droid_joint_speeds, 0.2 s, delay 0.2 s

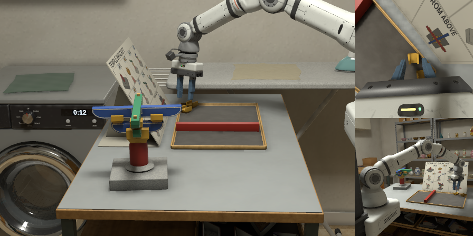R joints 34 63 55 9 62 88, 672 -375 68, 8 12 -99, 81 -59 -1, 40. Torso joints 557. Base. Camera 534 1645 648, 8 -95 -31, -100 -8 -2

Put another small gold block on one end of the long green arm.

[0.00, 0.05, 0.13, 0.01, -0.22, 0.00, 0.64, 0.000, 0.000, 0.000, 0.00]
